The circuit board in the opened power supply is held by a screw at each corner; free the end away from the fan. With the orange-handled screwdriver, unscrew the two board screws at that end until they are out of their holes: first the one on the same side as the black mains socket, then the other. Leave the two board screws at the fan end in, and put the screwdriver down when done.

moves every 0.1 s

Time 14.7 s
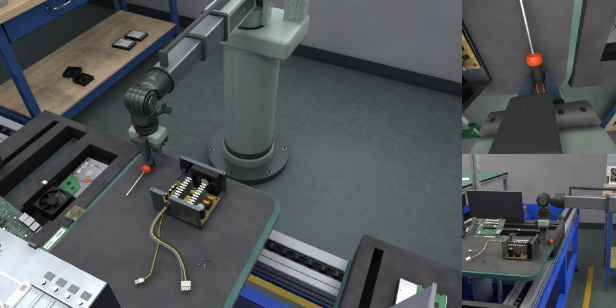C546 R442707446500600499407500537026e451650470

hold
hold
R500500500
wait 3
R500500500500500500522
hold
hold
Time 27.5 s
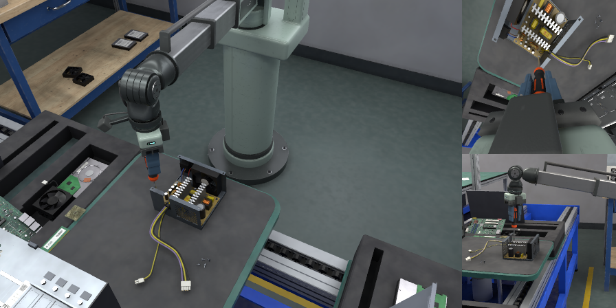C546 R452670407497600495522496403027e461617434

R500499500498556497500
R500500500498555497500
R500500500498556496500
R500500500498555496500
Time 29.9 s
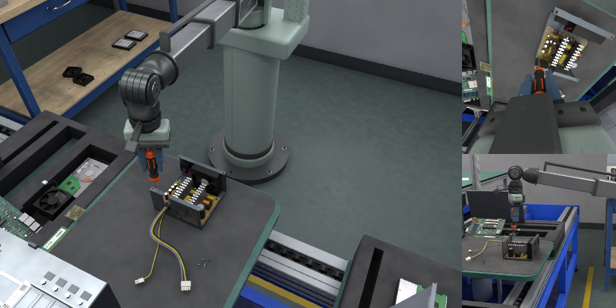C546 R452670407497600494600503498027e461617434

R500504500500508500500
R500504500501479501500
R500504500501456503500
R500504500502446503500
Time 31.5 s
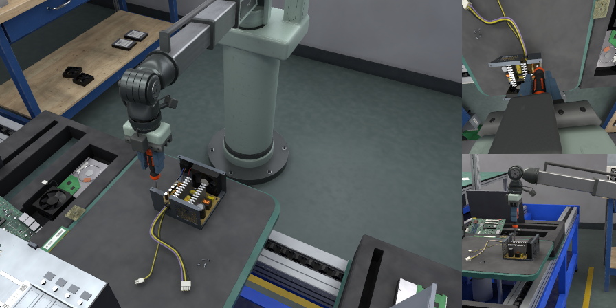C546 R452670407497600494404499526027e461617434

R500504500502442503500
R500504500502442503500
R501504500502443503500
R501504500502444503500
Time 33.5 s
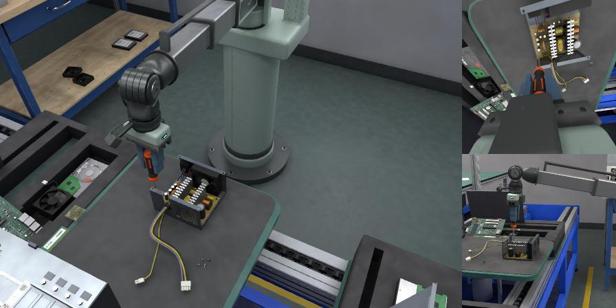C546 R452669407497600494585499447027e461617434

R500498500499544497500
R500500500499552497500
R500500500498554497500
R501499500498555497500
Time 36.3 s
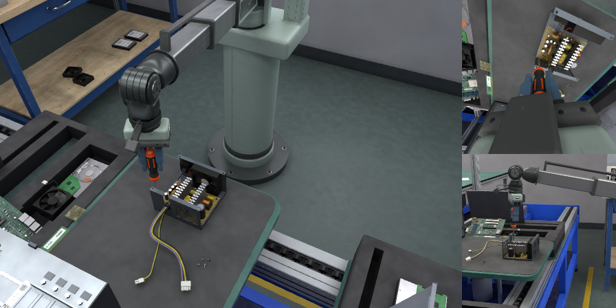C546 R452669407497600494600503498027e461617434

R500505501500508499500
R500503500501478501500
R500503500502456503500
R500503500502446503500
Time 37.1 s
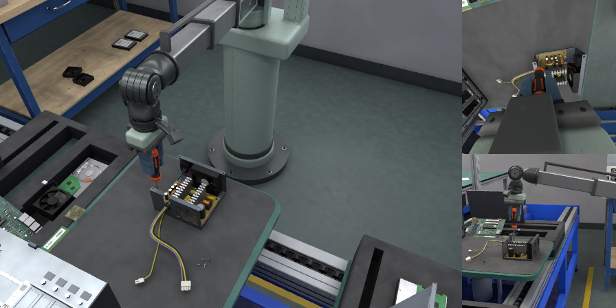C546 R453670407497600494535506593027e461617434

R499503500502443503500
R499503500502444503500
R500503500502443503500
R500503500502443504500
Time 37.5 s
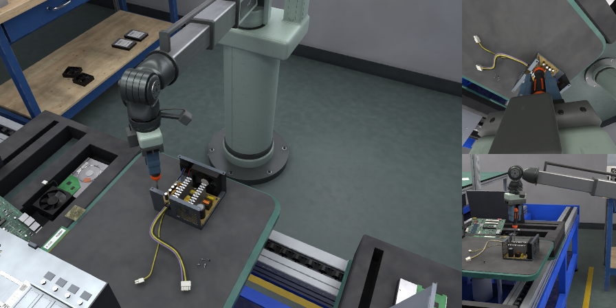C546 R452670407497600494454504589027e461617434

R500503500502443504500
R500503500502444503500
R500503500502444503500
R500503500502443503500
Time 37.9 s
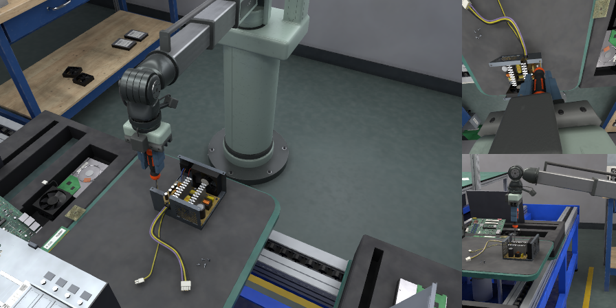C546 R452670407497600494403499525027e461617434

R500503500502442503500
R500503500502444503500
R500503500502444503500
R500503500502443503500
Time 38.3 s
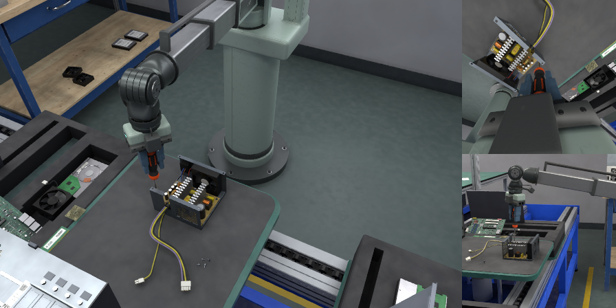C546 R452670407497600494416495446027e461617434

R500503500502444503500
R500503500502443503500
R500503500502444503500
R500503500502443503500
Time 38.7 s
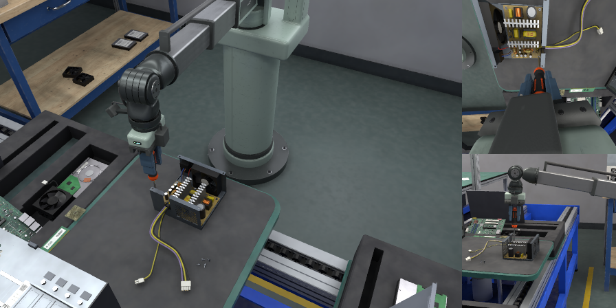C546 R452670407497600494484494401027e460617434

R501503500502443503500
R501503500502443503500
R500503500502444503500
R500503500502444503500
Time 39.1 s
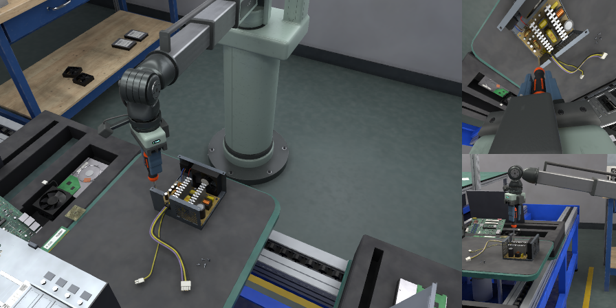C546 R452670407497600494563497422027e461617434

R500503500502447503500
R500503500501467502500
R500503500500487501500
R500503500500497500500
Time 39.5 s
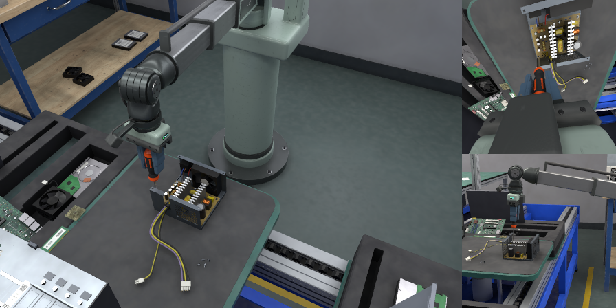C546 R452670407497600494588500453027e461617434

hold
hold
R500500500
R500498500500503500500
R500497500500522499500
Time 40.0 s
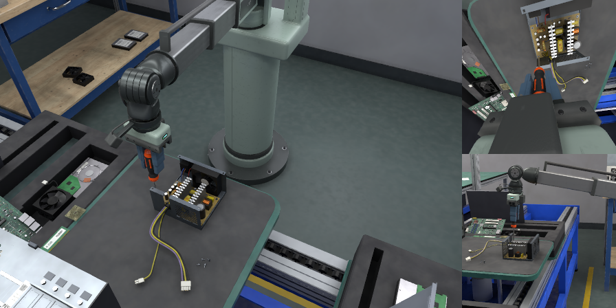C546 R452669407497600494587500451027e461617434

R500498500499543497500
R500500500498554497500
R500500500498556497500
R500500500498556497500
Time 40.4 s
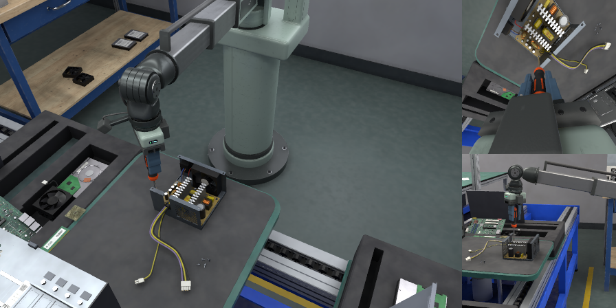C546 R452669407497600494533496406027e461616434

R500499500499556497500
R500499500499555497500
R500500500498556497500
R500500500498556497500
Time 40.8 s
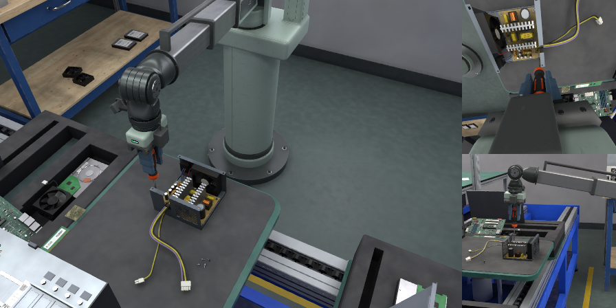C546 R452669407497600495452494413027e461616434

R500500500498556496500
R500500500498555496500
R500500500498554497500
R500499500499554497500
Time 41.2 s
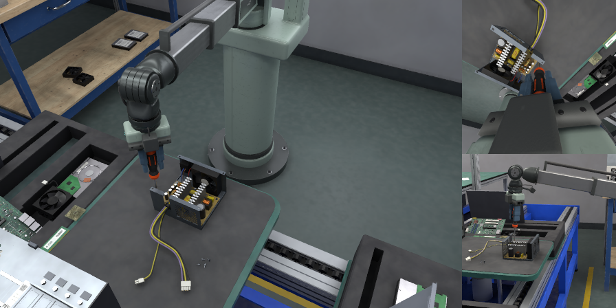C546 R452669407497600494403496477027e461616434

R500499500499556497500
R500500500498555497500
R500500500498555497500
R500500500498555496500
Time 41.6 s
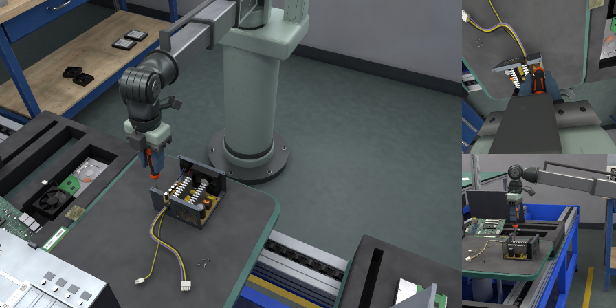C546 R452669407497600495418501557027e461616434

R500500500498555496500
R500500500498555497500
R500500500499556497500
R500499500499556497500
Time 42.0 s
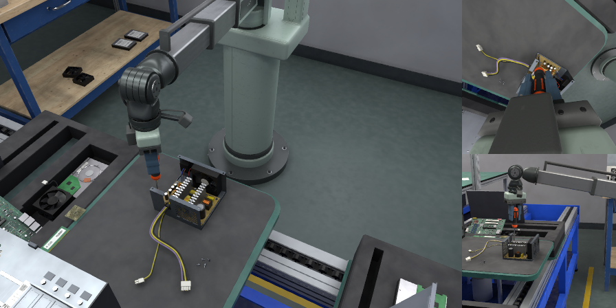C546 R452669407497600495487505599027e461616434

R500499500498556497500
R500500500498555497500
R500500500498555497500
R500500500498555497500
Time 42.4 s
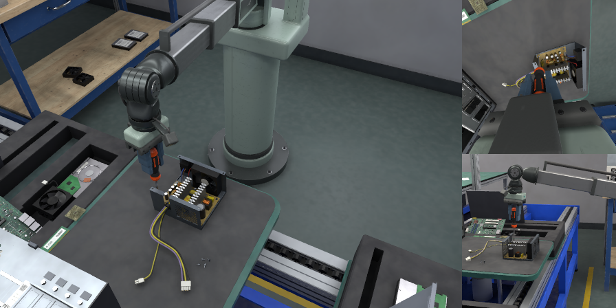C546 R452669407497600495565506576027e461616434

R500500500498556497500
R500500500498554497500
R500500500498552497500
R500502501499533498500
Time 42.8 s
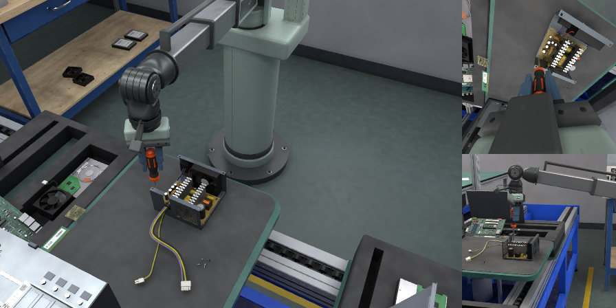C546 R452669407497600494600503504027e461617434

R500505500500508499500
R500504500501479501500
R500503500502456503500
R500503500502445503500
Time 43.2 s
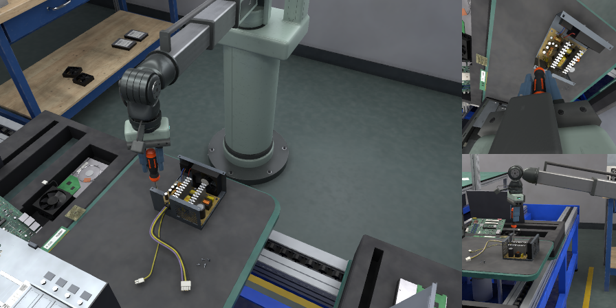C546 R452670407497600494596505527027e461617434

R500503500502444503500
R500503500502443503500
R500503500502444503500
R500503500502444503500
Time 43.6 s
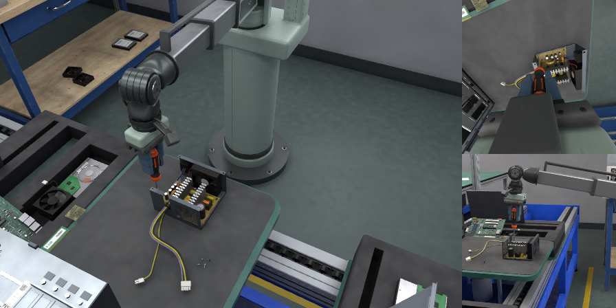C546 R452670407497600494545507589027e461617434

R500503500502444503500
R500503500502444503500
R500503500502443503500
R500503500502443503500
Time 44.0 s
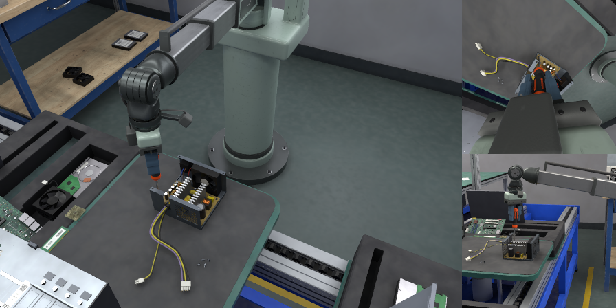C546 R452670407497600494464504593027e461617434

R500503500502443503500
R500503500502444503500
R500503500502444503500
R500503500502444504500
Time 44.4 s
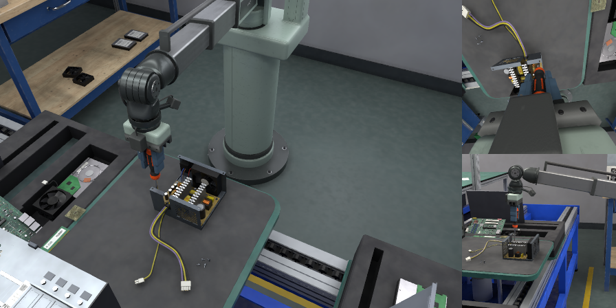C546 R452670407497600494406500535027e460617434

R500504500502444504500
R500503500502443503500
R500503500502444503500
R500503500502443504500
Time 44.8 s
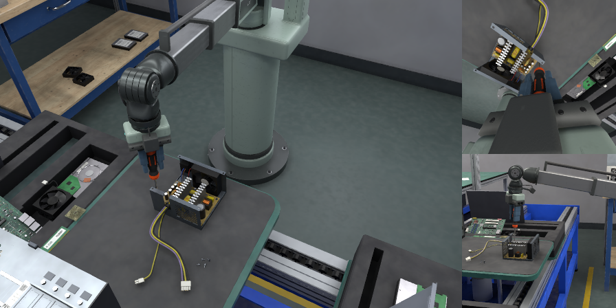C546 R452670407497600494411495455027e460617434

R500503500502442504500
R500503500502442503500
R500503500502444503500
R500503500502444504500
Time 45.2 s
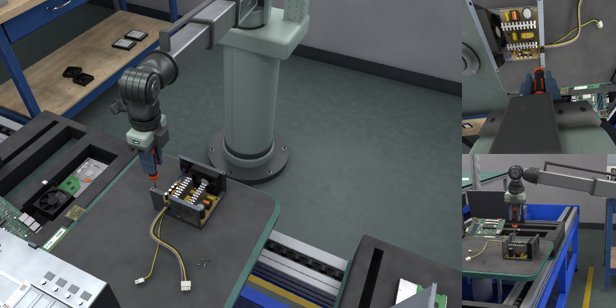C546 R452670407497600494475494403027e461617434

R500503500502445503500
R500503500502444503500
R500503500502444503500
R500503500502443504500
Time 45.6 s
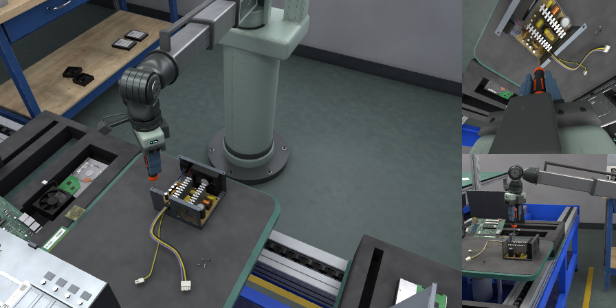C546 R452670407497600494555497416027e461617434

R500503500502447503500
R500503500501467502500
hold
hold
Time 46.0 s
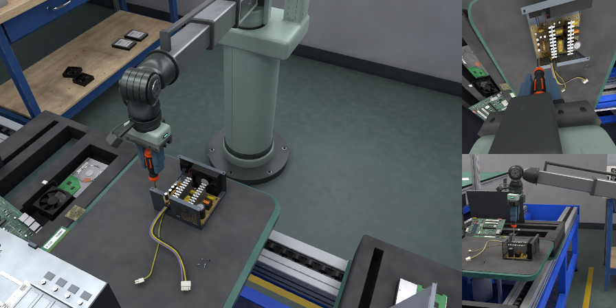C546 R452670407497600494588500453027e461617434

hold
R500500500
R500498500500503500500
R500497500500522498500
R500498500499543497500
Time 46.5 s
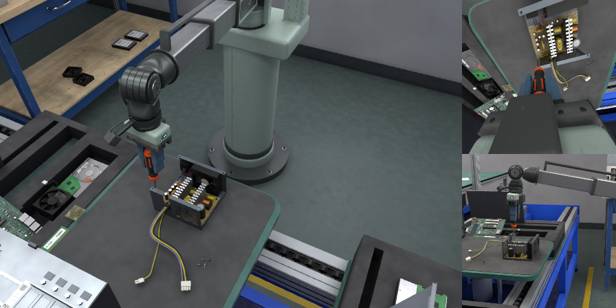C546 R452669407497600495581499441027e461616434

R499500499498553497500
R500500500498555497500
R500500500499556497500
R500499500499555497500
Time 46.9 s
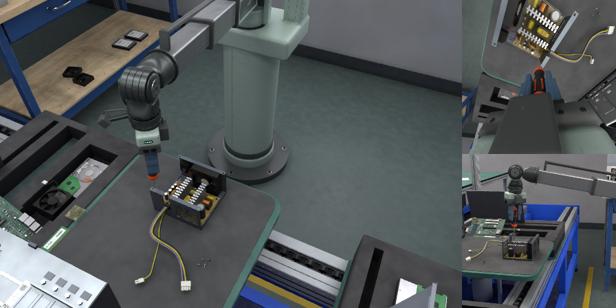C546 R452669407497600495513495401027e461616434

R500500500498556497500
R500500500498556497500
R500500500498555497500
R500499500499555496500
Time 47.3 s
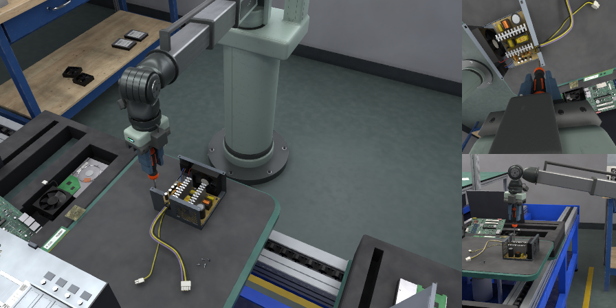C546 R452669407497600494435494424027e461616434

R500499500498556496500
R500500500498555497500
R500500500499555497500
R500500500499554497500
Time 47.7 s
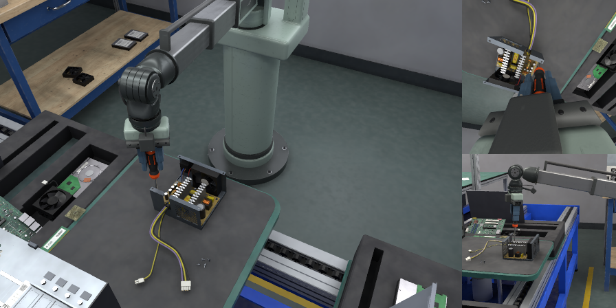C546 R452669407497600495400497499027e461616434

R500500500498555497500
R500500500498555497500
R500499500498555496500
R500499500498556496500
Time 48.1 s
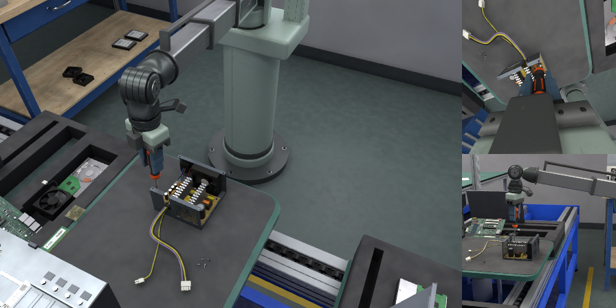C546 R452669407497600494432502573027e461616434

R500500500498555497500
R500500500499555497500
R500500500499555497500
R500500500498555497500
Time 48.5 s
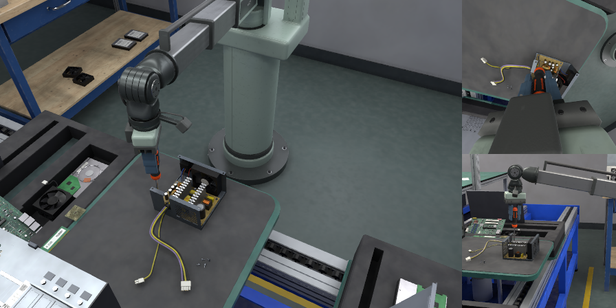C546 R452669407497600495509505599027e461616434

R500500500498555497500
R500499500498556497500
R500499500498555497500
R500500500498554497500
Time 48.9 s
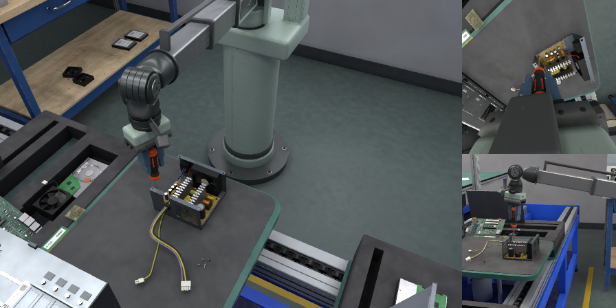C546 R452669407497600494579506560027e461616434

R500500500498555497500
R500500500498553497500
R500502500499532498500
R500505500500507499500
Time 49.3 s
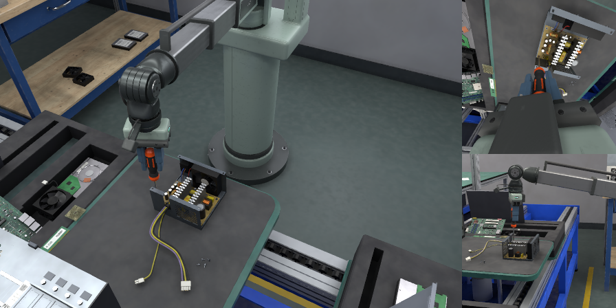C546 R452669407497600494600503496027e461617434

R500504500501479501500
R500503500502456503500
R500503500502446503500
R500503500502444503500
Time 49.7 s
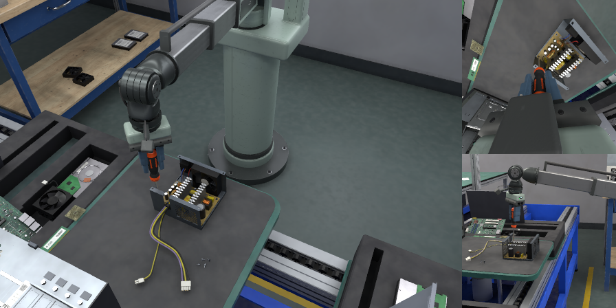C546 R452670407497600494589505546027e461617434

R500503500502443503500
R500503500502443503500
R500503500502444503500
R500503500502443503500
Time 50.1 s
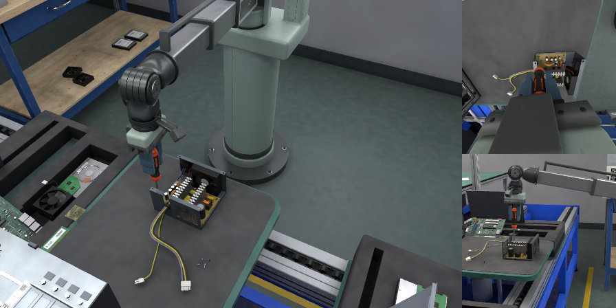C546 R452669407497600494524506597027e461617434

R500503500502444503500
R500503500502443503500
R500503500502443504500
R500503500502444503500
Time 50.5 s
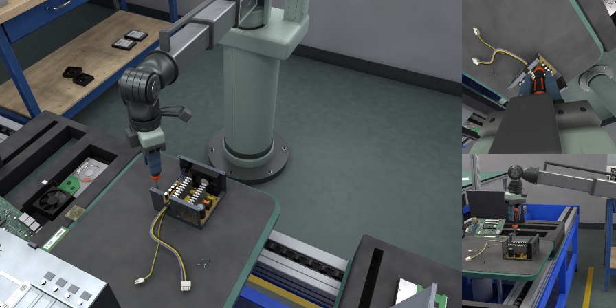C546 R453669407497600494445503583027e461617434

R499503500502443503500
R500504500502444503500
R500504500502443504500
R500503500502444504500
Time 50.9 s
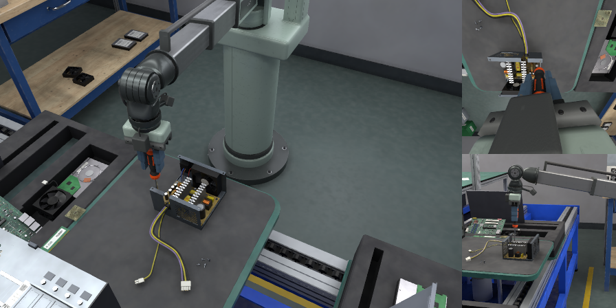C546 R452669407497600494401498515027e461617434

R500503500502444503500
R500503500502444503500
R500503500502444503500
R500503500502444503500
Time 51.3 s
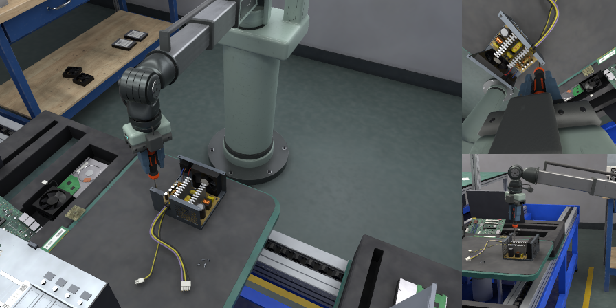C546 R452669407497600495423494437027e461617434

R500503500502443503500
R500503500502444503500
R500503500502443503500
R500503500502443503500
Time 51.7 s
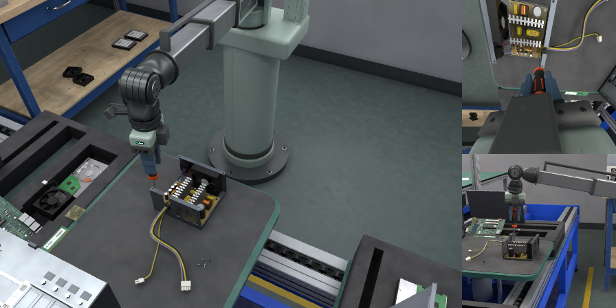C546 R452669407497600495496494400027e461617434

R500503500502444503500
R500503500502442503500
R500503500502444503500
R500503500501448503500
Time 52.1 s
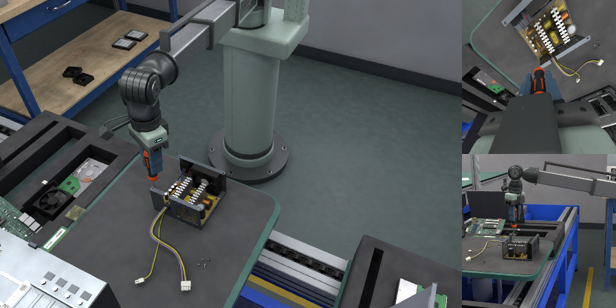C546 R452669407497600495571498429027e461617434

R500503500501466502500
hold
hold
hold
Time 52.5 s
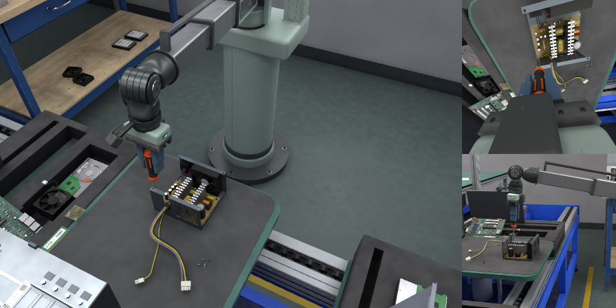C546 R452669407497600494588500453027e461617434

R500500500
R500497500
R500494500
R500493501
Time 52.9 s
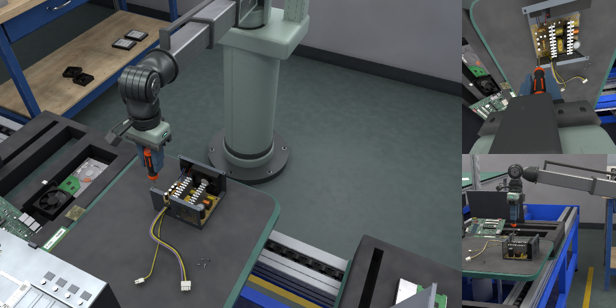C546 R452668407497600495588500453027e461616434

R499492501500506499500
R497492502499514499500
R494495503499526499500
R492498504499536498500
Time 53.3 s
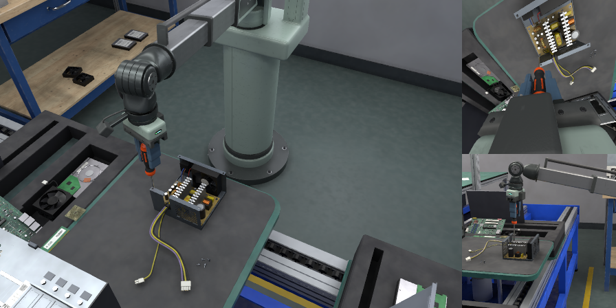C546 R450666408497600494571498430027e459613435

R490499504499543497500
R489499505499546497500
R490501505499544498500
R491503504499539498500
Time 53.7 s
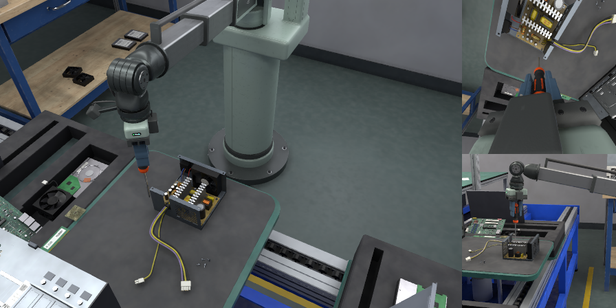C546 R446666410497600495513495401027e455613436

R494507502499530498500
R498511501499521499500
R500508500500511500500
R500503500500503500500
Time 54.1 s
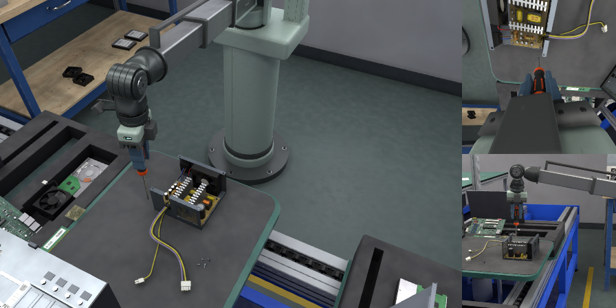C546 R445669410497600495486494401027e454616437

hold
hold
R501498500500510499500
R502497500499521499500
R503495500499533498500
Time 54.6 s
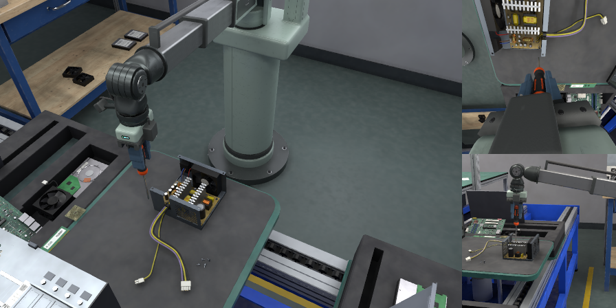C546 R445669410497600494471494404027e454616437

R503494499499543497500
R504493499499550497500
R505494499498553497500
R506496499498553497500
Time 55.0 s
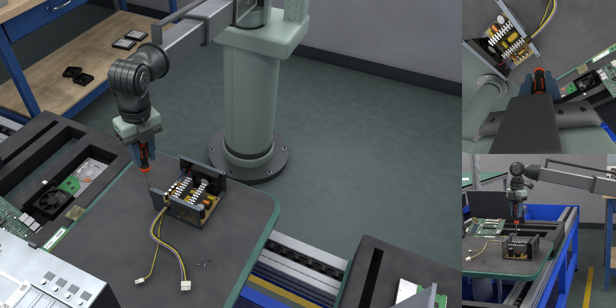C546 R447666410497600494415495447027e456614437

R506499498499552497500
R507500498499551497500
R507500498499546497500
R505500499499536498500
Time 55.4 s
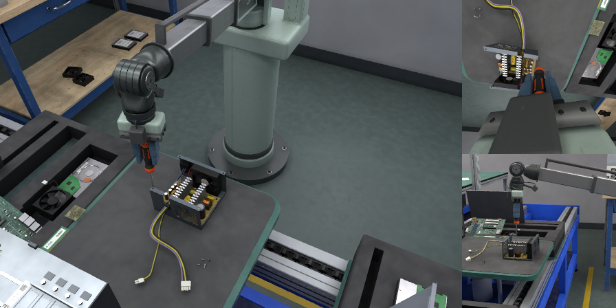C546 R450666409497600495402498519027e458614436

R503500499499525499500
R502500500499513499500
hold
hold
